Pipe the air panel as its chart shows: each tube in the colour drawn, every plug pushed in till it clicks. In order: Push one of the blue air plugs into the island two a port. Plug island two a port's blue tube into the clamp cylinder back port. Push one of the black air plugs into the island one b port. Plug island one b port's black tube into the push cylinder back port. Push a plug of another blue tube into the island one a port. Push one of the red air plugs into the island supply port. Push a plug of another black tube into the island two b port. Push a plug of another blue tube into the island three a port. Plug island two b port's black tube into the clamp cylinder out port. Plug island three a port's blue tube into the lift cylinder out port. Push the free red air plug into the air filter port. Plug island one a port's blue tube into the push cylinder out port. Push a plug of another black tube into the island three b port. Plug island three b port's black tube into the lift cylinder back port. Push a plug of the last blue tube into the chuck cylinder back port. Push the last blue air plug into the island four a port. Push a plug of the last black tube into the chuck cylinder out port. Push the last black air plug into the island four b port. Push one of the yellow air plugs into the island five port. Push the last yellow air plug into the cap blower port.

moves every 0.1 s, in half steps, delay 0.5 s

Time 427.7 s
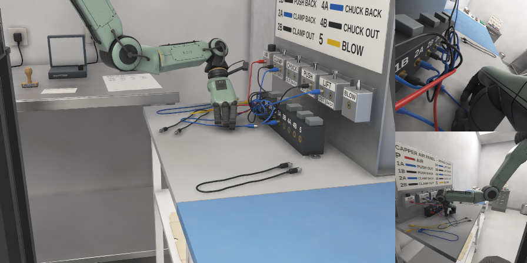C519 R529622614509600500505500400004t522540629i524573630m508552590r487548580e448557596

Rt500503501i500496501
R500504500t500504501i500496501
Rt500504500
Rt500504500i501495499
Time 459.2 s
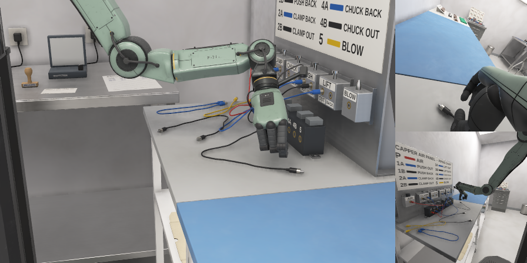C519 R556610523522597495479500402010t522536629i523577631m508552589r487548580e460555565

R500518500
R500508500
hold
hold
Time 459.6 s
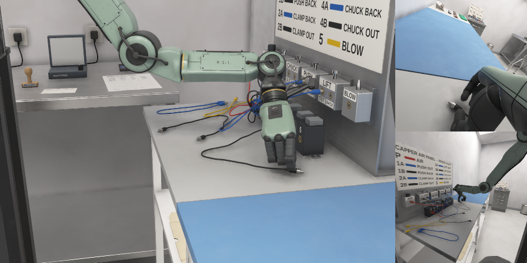C519 R561618523522597496477501403010t522536629i523577631m508552589r487548580e467551564

hold
R500502500
Ri500498500
R500504500t500504500i500495500
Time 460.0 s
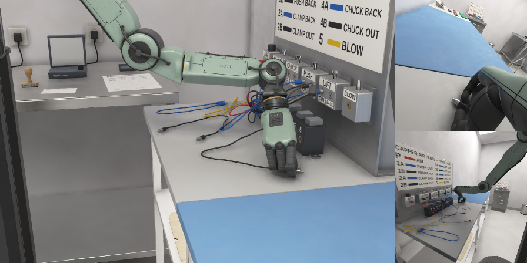C519 R562622522522597496476501403010t522536629i524577631m508552589r487548580e468550564

hold
Ri501495500
Rt500502500i501495500
hold
Rt500497500i499500500
Rt500499499i500499499m500500499r500500499
Rt500502498i500497498m500500496r500500497
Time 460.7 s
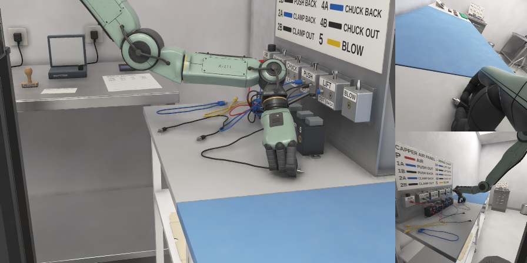C519 R562622522523597496476501403004t522539628i524572630m508552589r487548580e468550564

R498504501t501505498i501495497r500500496
Ri501496498m500500496
Rt501505499i501495499m500500496r500500497
R500504500m500500496r500500497
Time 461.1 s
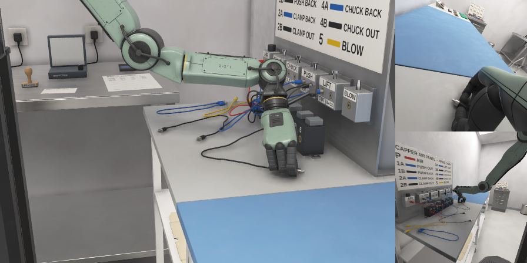C519 R562622522523597496476501403003t522539628i524569630m508552589r487548580e468550564

Rt500505499m500500496r500500497
Ri500495499m500500496r500501497
Rt500506499m500500496r500501497
hold
